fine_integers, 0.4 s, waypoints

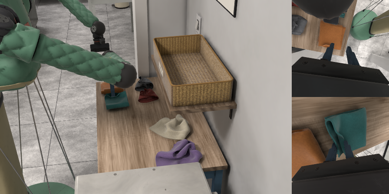R 493 247 818, 1 -37 -93, 4 -93 37, 24. L 443 413 936, 1 -37 -93, -100 -1 0, 40. Base. Camera 495 -1550 1871, 9 85 -52, 99 -12 -3
49338,24736,81768,27622,624,38,2371,44313,41324,93558,20252,-20012,3952,3955,0,0,0

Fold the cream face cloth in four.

49214,26814,82018,28622,639,72,2284,44302,41307,93555,20251,-20014,3950,3955,-2,-1,3
